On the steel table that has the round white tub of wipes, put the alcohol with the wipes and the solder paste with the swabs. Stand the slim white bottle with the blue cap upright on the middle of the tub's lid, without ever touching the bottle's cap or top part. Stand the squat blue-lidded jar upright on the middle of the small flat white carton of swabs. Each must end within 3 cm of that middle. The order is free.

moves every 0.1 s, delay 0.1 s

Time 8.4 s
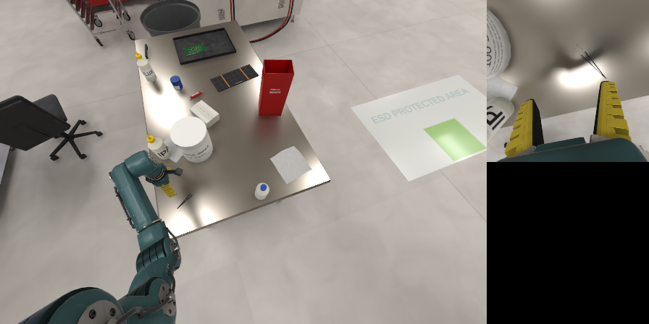C566 R417682302500600500533500406092e445628233

hold
R505500500501501498500
R513500499502501496500
R527501497503502492500
R540501496504504487500
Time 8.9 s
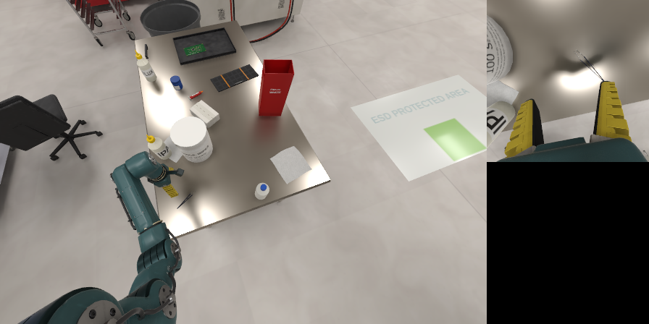C566 R426683302509600503531500405092e446628231

R548501496504505484500
R550501496504504483500
R551502495505504483500
R551502495505505483500
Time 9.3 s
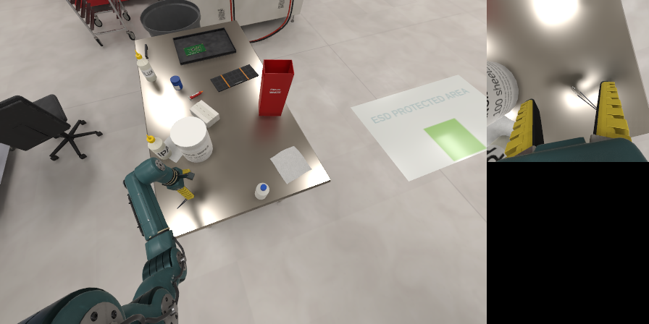C566 R445683300530595508525500403092e450630225

R552501495504505483500
R552501495504504482500
R552501494503504482500
R551501494503505482500
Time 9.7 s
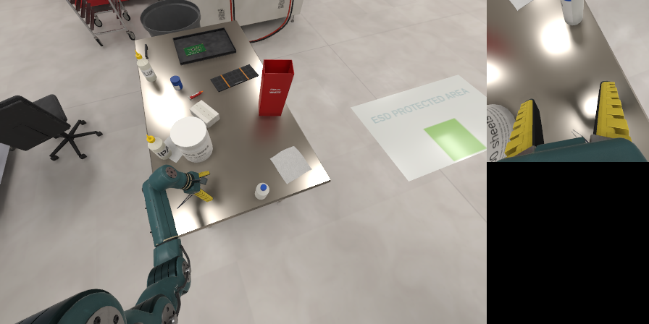C566 R467684298553584510519500402092e453630220

R552501495503505482500
R552502494503504482500
R548502496503504484500
R543503496502504485500
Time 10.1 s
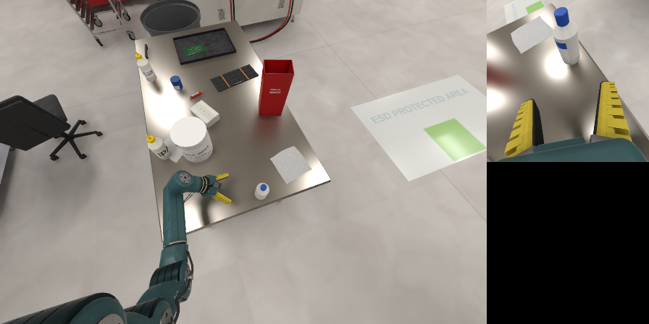C566 R489684296572569508511500401092e454631219

R532503499501503488500
R520503499501501492500
R510502500
hold
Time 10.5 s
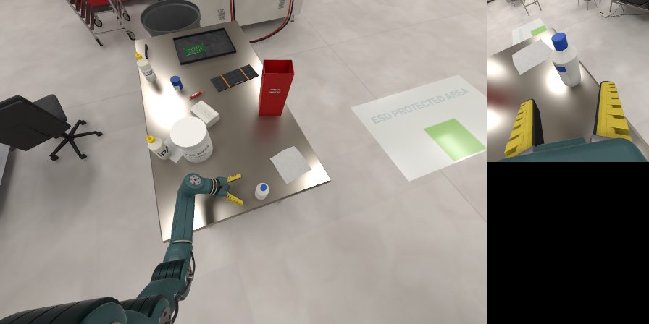C566 R499685295580559507509500400092e454632220

hold
hold
R501501500
R508503499
R517506498
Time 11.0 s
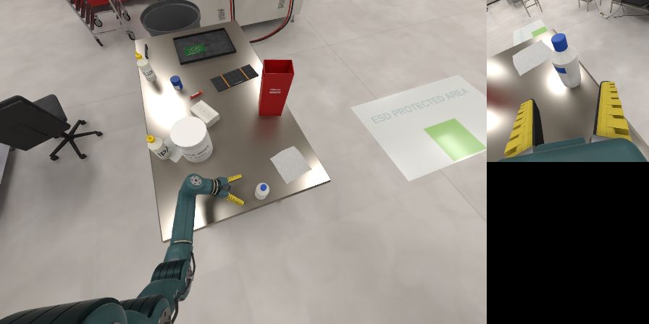C566 R500686295580559507509500400092e454632220

R527511498
R533514499
R535513501
R533513501
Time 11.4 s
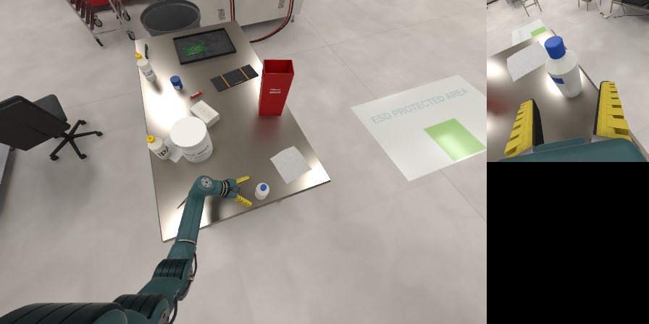C566 R512691295580559507508500400092e454632223

R528511502
R521509502500500499486
R514506502
R509503501
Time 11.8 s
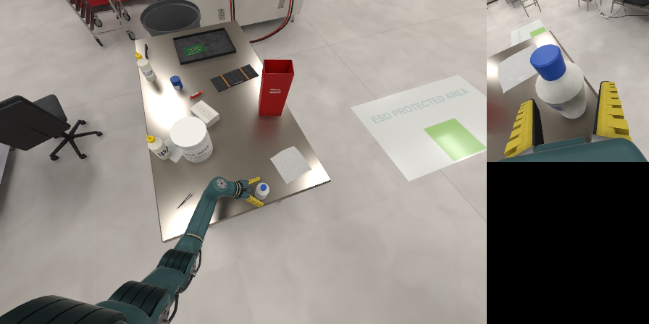C566 R524696296581559506508500400085e456632228

R504501500
hold
hold
R500500500500500500472
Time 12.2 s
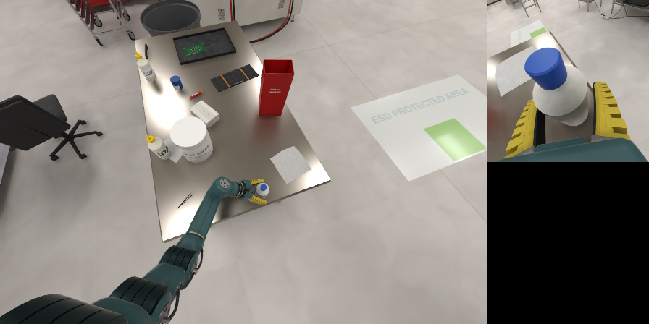C566 R525696296581558507508500400078e456632229

hold
hold
hold
hold
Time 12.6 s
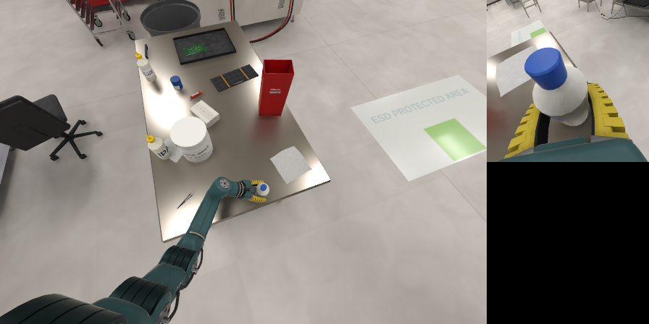C566 R525696296581558507508500400057e456632229

hold
R500496500
R500489500
R500476501501500500490
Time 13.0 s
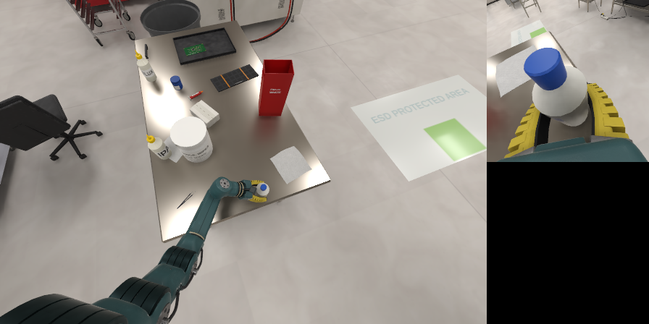C566 R525694295581559507508500400057e456632228

R500463501
R500453501
R500450500
R500456500
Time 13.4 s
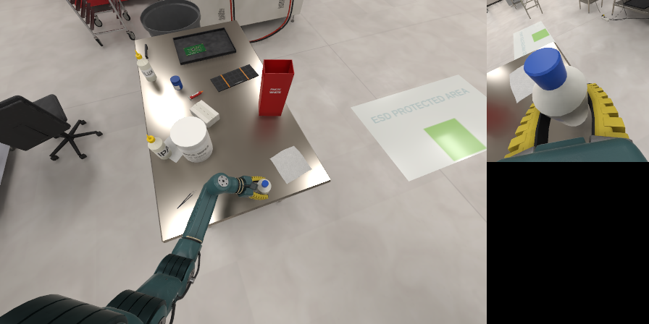C566 R524675296580559508509501400056e455631222

R501468500
R501481501
R500492501
R500498500
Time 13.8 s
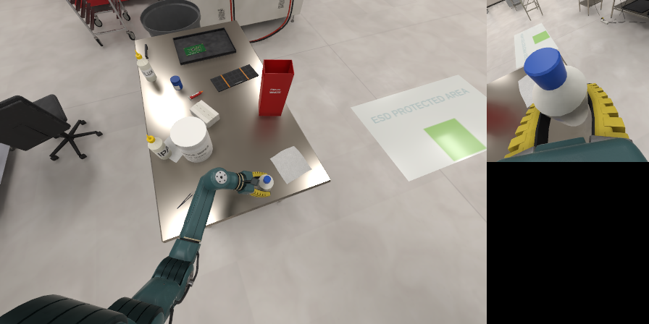C566 R525666296581559507508500400056e454630222

hold
hold
R493495505
R485491512500499500500
R476484521500498500500
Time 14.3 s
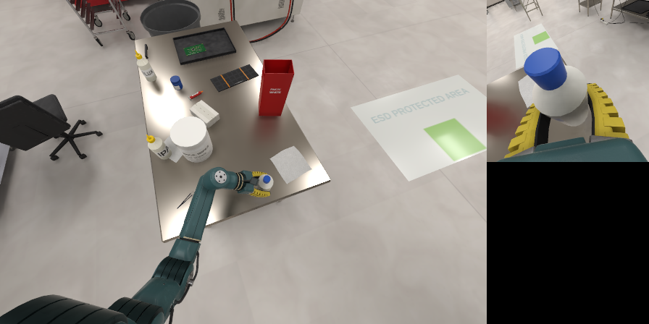C566 R523665297581558507509500400056e454630223

R469479528500497500500
R464477532500496501500
R463477532500496501500
R463476531500495500500
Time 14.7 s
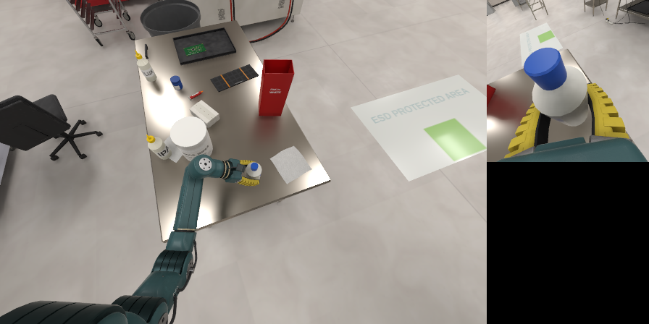C566 R509656309580559511514500401056e453629231

R463475531499494500500
R463476532499494501500
R462478533500494501500
R460482532500494500500
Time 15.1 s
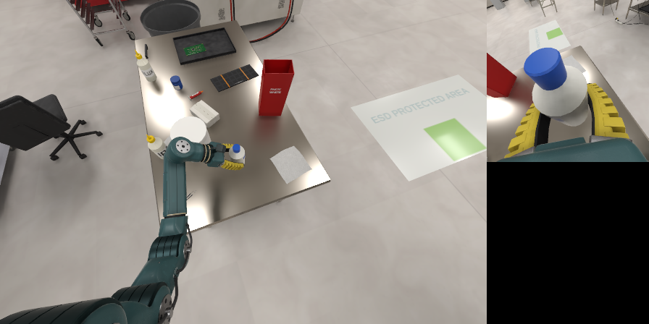C566 R492646322579559518522500402056e449626242

R458486531500493500500
R457489532500492500500
R457492531500492501500
R457495531500492501500
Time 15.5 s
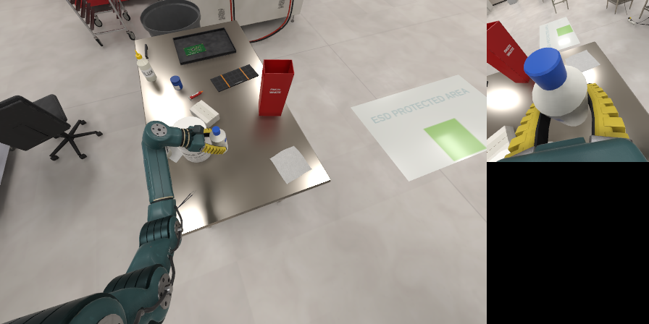C566 R474641336577558526532499405056e442621252

R456498531501491501500
R455500531501491500500
R455501531500491500500
R456504531500490501500
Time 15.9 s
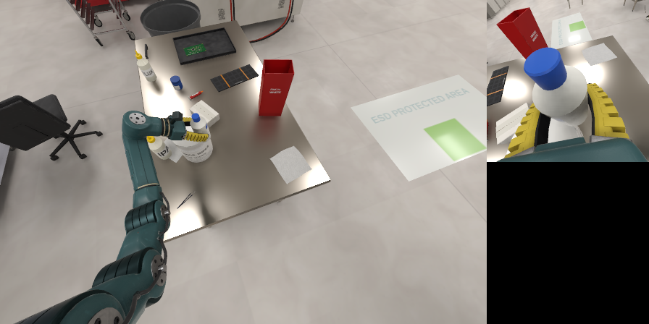C566 R455640349574558535543499410056e433614261

R459508529500490501500
R471514520500492501500
R485518511500495501500
R495519504500497501500
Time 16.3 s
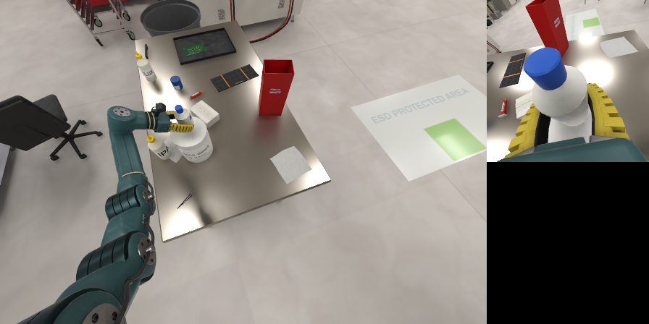C566 R440645360569559543554499416056e427609267

R499514501
R500508500
R501505500
R500502500500500500500
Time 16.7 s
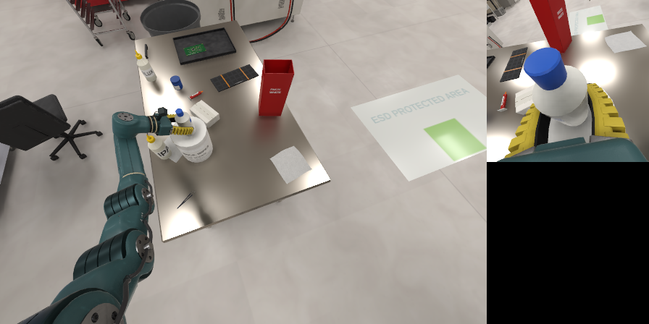C566 R439650360568559545555500417056e427609267

hold
hold
R500500500
hold
hold
hold
R500499500
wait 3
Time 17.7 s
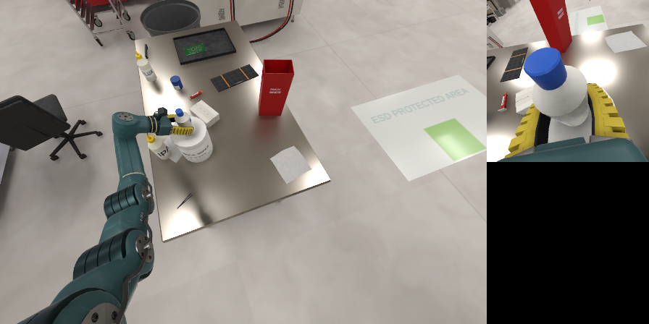C566 R439650360568559545555500417056e427610267

R500499500500500500521
R500500500
hold
hold
R500500500500500500513
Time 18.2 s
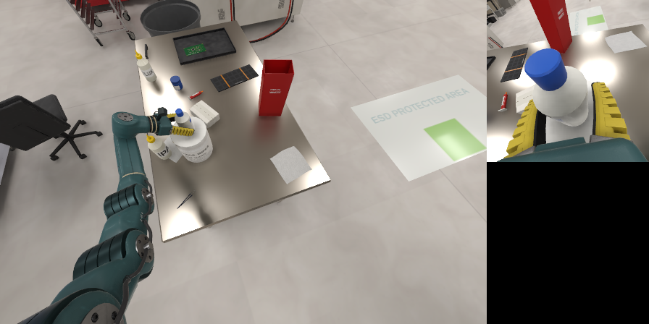C566 R439650360568559545555500417078e427610267

R497500498
R494499495
R486496490
R476490486
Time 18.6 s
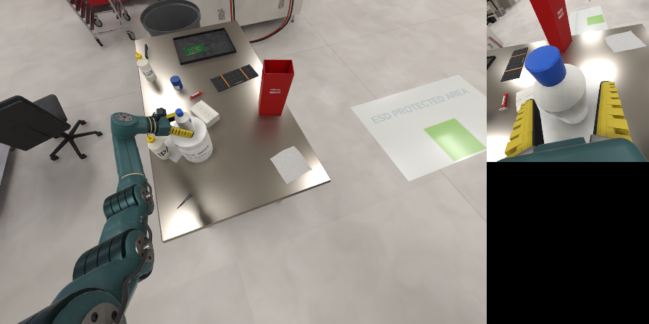C566 R437649359568559545555500417092e426610265

R469485484500497500500
R467483485500493500500
R469484487500490500500
R470484492500488500500
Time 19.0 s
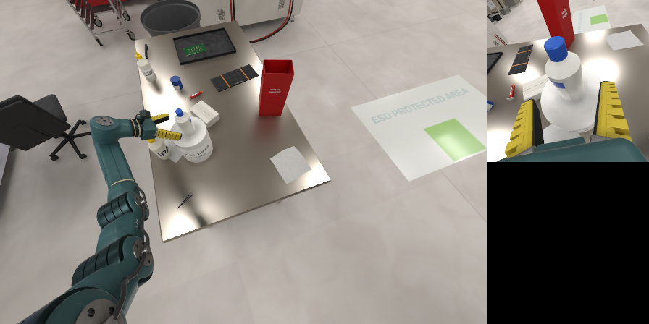C566 R424643352564559550561500421092e423612259

R477487495499488500500
R484490497500490500500
R491495499500494500500
hold
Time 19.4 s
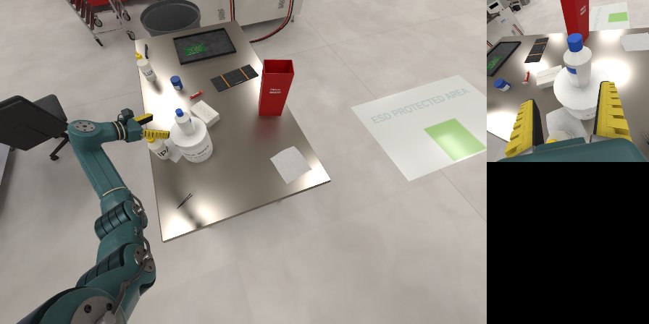C566 R415638350555559559573500432092e423614255

hold
hold
hold
B500505500
R500499500 B500513500
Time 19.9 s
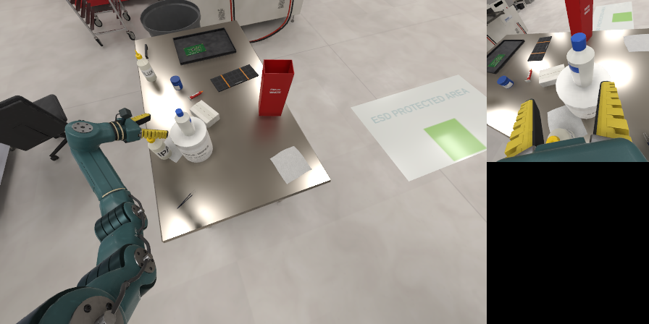C566 R414638350555559559574500432092e423614255

B500523500
B500532500
R500500501 B500540500
B500546500
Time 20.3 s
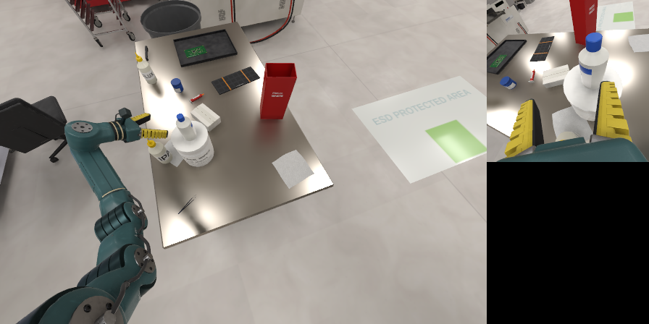C566 R414637350554559560574500432092e422614257

B499552500
B499558500
B500563500
B500566500
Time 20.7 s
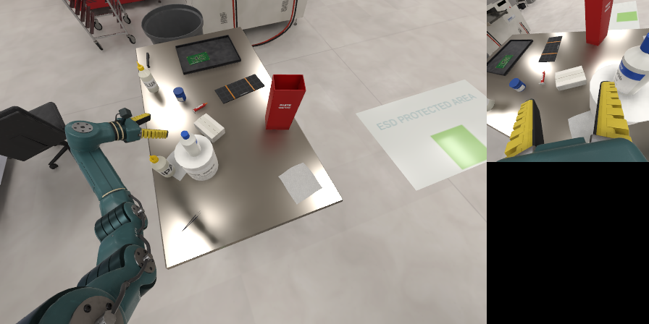C566 R414637350554559560574500432092e422614258

B500568500
B500570500
B500570500
B499568500
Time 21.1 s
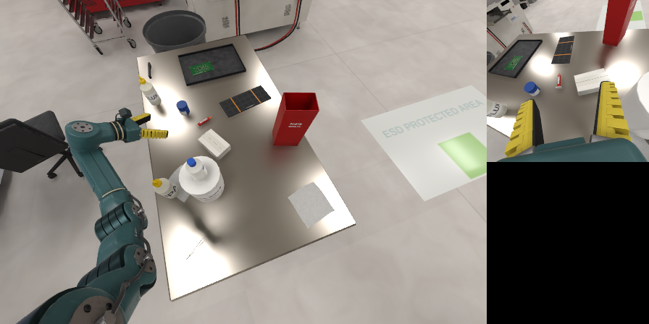C566 R414637350555559560574500432092e422614259

B499565500
B500562500
B500558500
B500553500
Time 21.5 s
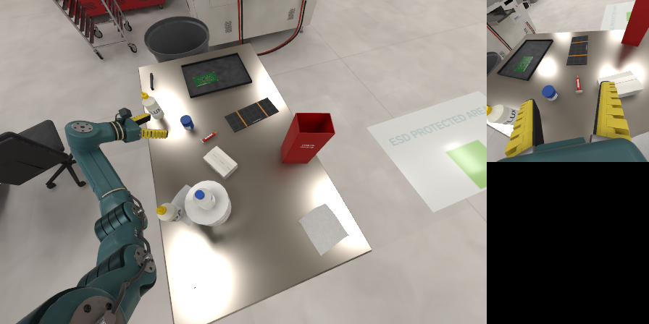C566 R414637350555559560574500432092e422614258

B500546500
B500538500
B500530500
B500522500
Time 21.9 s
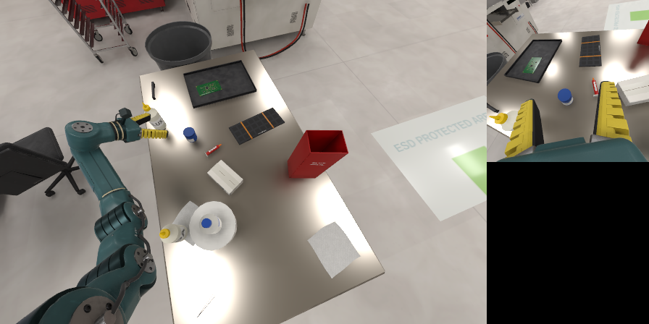C566 R414637350555559559574500432092e422614256

B500514500
hold
hold
hold
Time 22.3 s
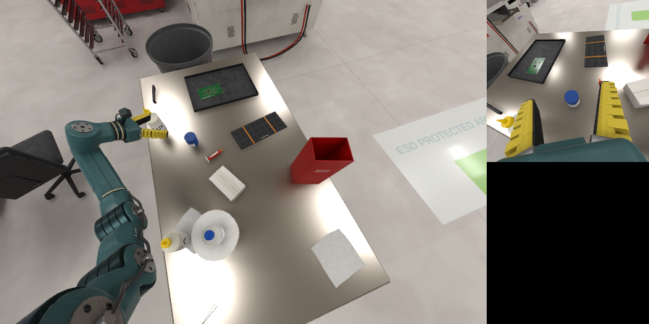C566 R414637350555559559574500432092e423614255

hold
hold
hold
R500503500
R500509500e500509500
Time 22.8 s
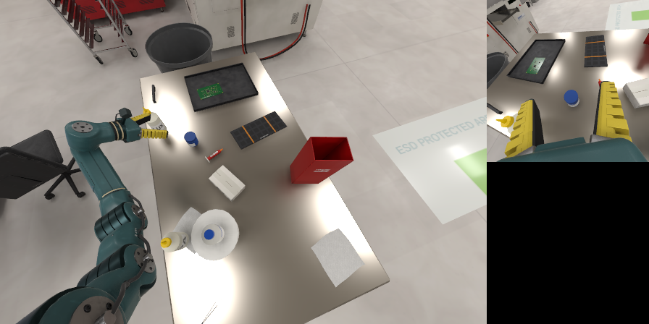C566 R414638350555559559574500432092e423614255

R500518500e500518500
R500524500e500522500
R500524500e500521500
R500522500e500521500
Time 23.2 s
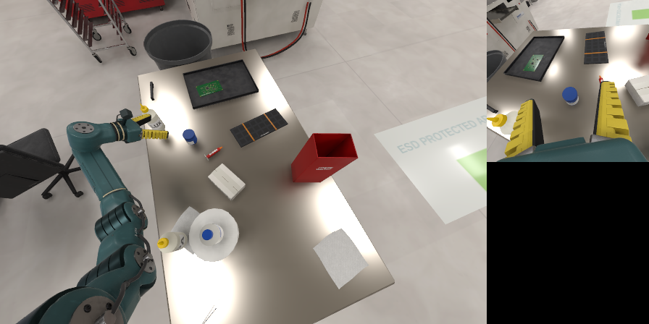C566 R414639350555559559574500432092e423613255

R500520500e500521500
R500515500e500520500
R500507500e500512500
hold
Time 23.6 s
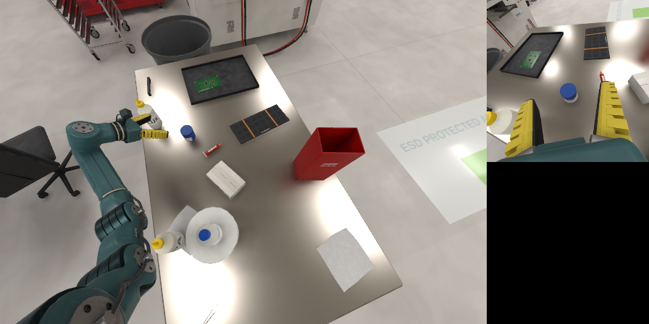C566 R414637350555559559574500432092e423614255

hold
hold
hold
R503503503499497501500
R507506508498494502500
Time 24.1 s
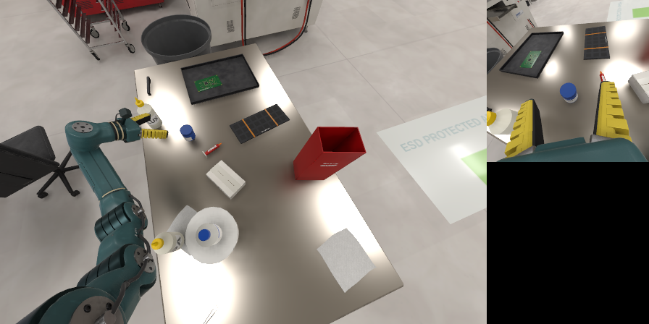C566 R414637350554559560574500433092e423614255

R513511513496489503500
R516514518495485504500
R518517519494483504500
R518519519494483504500
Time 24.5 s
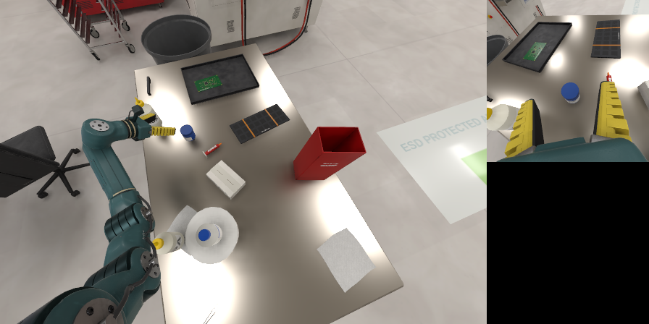C566 R421644357537567564587500450092e430617254

R517522517494483503500
R515525515494483503500
R510526511494484503500
R506524507495486502500
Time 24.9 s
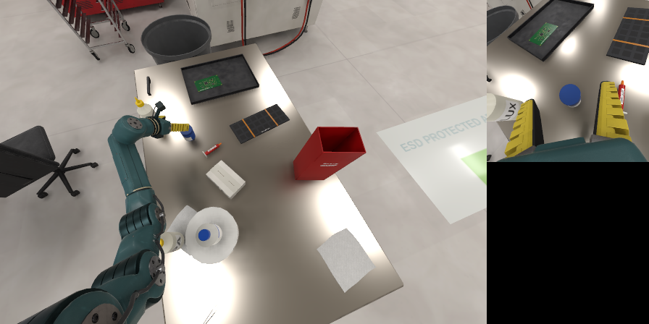C566 R427653364520573565595500470092e436618256

R503518504496490501500
R501511502498494501500
R500505501
R500502500499500500500
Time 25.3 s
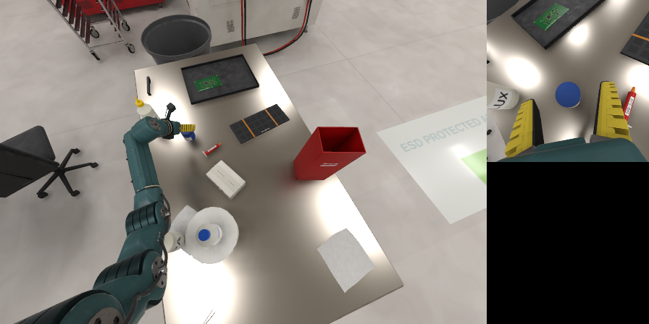C566 R428659365511577563598500483092e438618256

hold
R500499501500500500500
R500502500
R498508502
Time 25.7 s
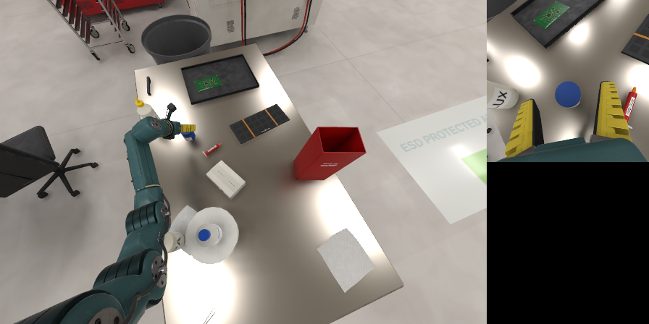C566 R428660366511577563598500483092e438618257

R496515504
R497525507
R498533509
R499535509
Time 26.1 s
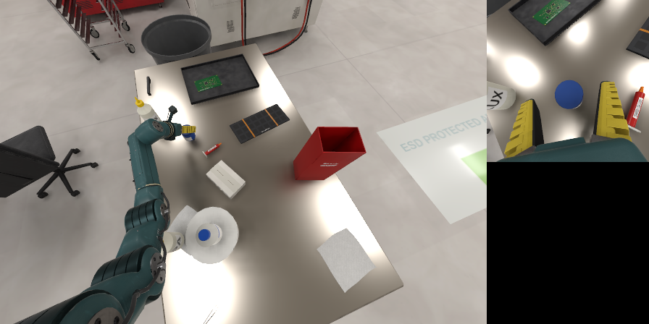C566 R427668368511577563598500482092e436617260

R500533508
R501527507
R501521505500500500486
R500514504
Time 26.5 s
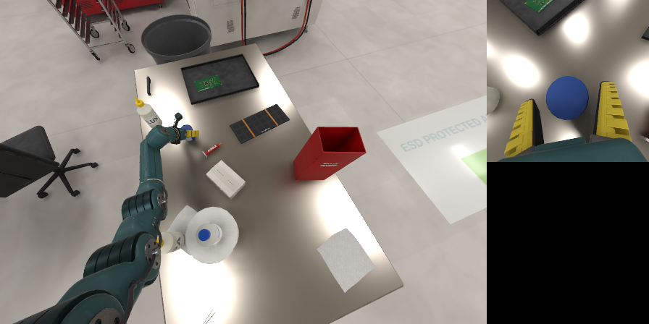C566 R427681371511577563598500482092e434613267

R500509502
hold
R501502500
hold
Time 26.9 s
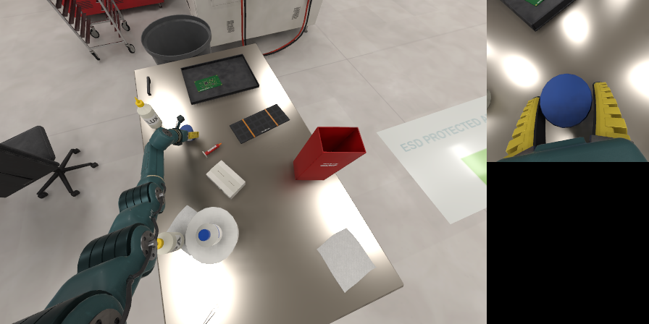C566 R427685372512577563598500482078e434612269

R500500500500500500472
hold
hold
hold
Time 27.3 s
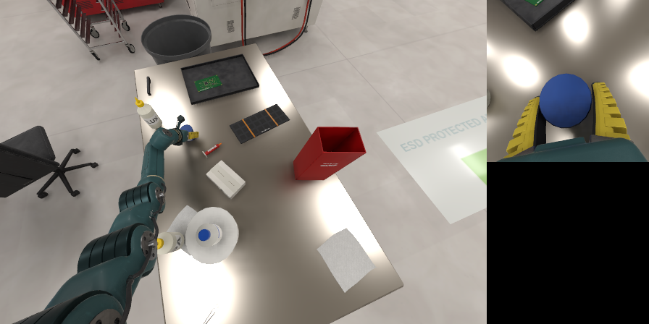C566 R427685372512577563598500482065e434612269

hold
hold
R500498500
R500493501
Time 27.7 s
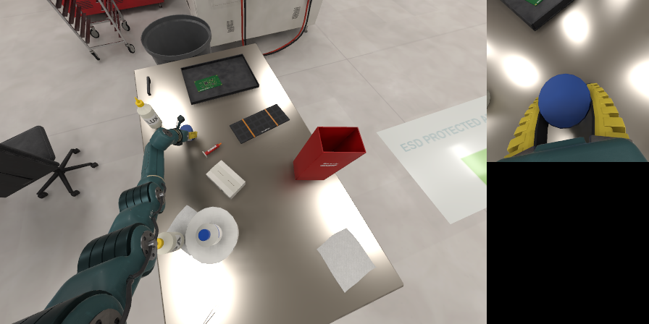C566 R427685372512577562598500482059e434612269

R500486501
R499472503501504500500
R499464501501509500500
R499467501500509500500
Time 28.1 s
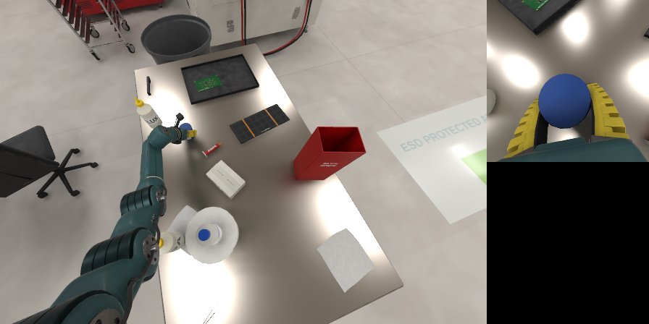C566 R427677372514577562598500478059e434613266

R500477501500506500500
R500488501500503500500
hold
hold
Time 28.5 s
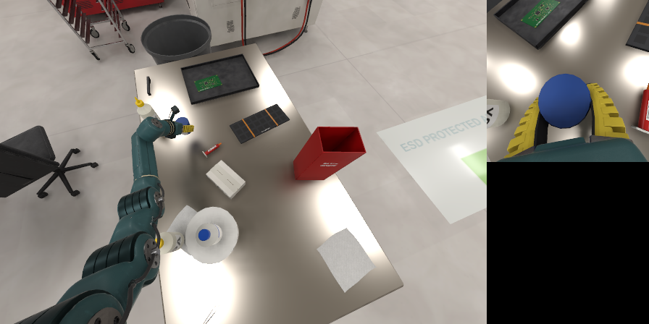C566 R427670372519577561596500471059e433613266

R500497501
R500493501e500496499
R500487500e500489499
R500480500e500482499
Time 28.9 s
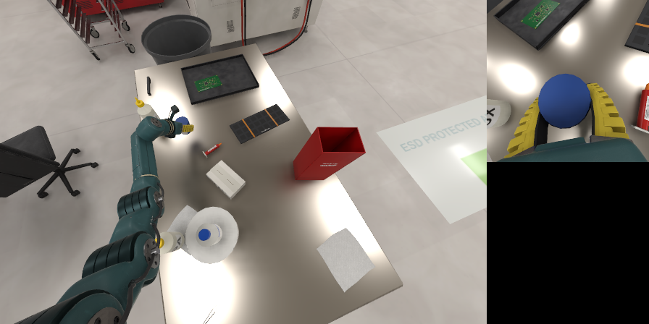C566 R427669372519577561596500471059e433613266

R499474501e500479499
R499473501e500479499
R500475500e500479499
R500477500e500479499
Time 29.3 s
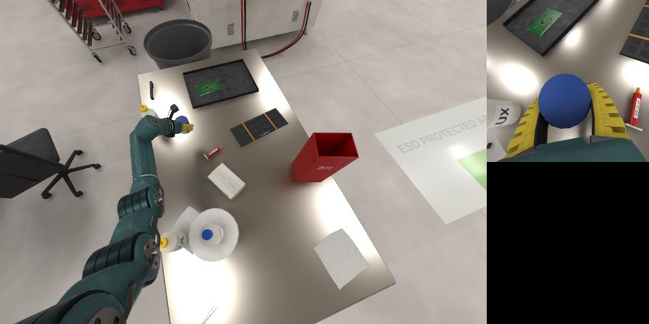C566 R427668372519577561596500471059e433613266

R500478501e500479500
R500478501e500479500
R500479500e500479500
R500483500e500479500
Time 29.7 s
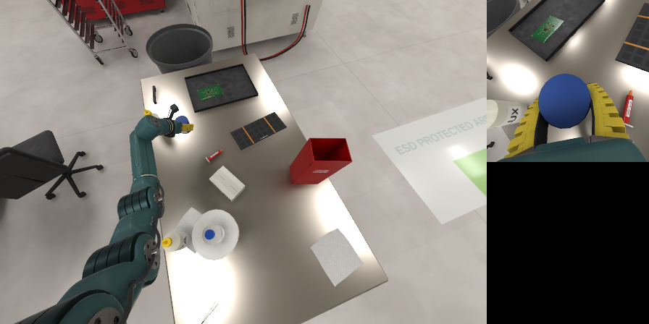C566 R427668372519577561596500471059e433613266

R499490500e500485500
hold
hold
hold
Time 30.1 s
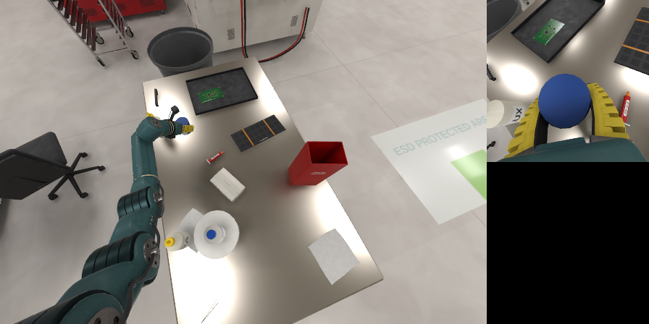C566 R427670372519577561596500471059e433613266

hold
R501498499
R506499494500501500500
R513501486500503500500
